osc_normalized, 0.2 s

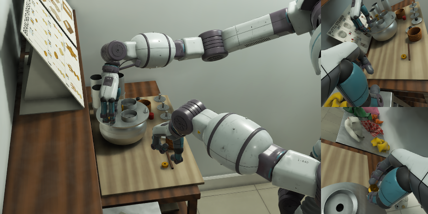R 820 54 165, 0 3 -100, 12 99 3, 17, tips 22 39 153, 33 77 154, 9 76 155. L 574 337 205, 0 0 -100, -74 67 0, 18, tips 24 -32 133, 25 -85 135, 9 -55 93. Base. Camera 452 1608 1174, 10 -85 -52, -99 -12 1

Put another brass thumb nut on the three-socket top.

[0.009, -0.001, -0.007, 0.008, 0.010, 0.000, 0.97, 0.000, 0.000, 0.000, 0.000, 0.000, 0.000, 0.000, 0.000, 0.000, 0.000, 0.000, 0.000, 0.000, 0.000, 0.000, 0.69, 0.000, 0.000, 0.000, 0.000, 0.000, 0.000, 0.000, 0.000, 0.000, 0.000, 0.000, 0.000]
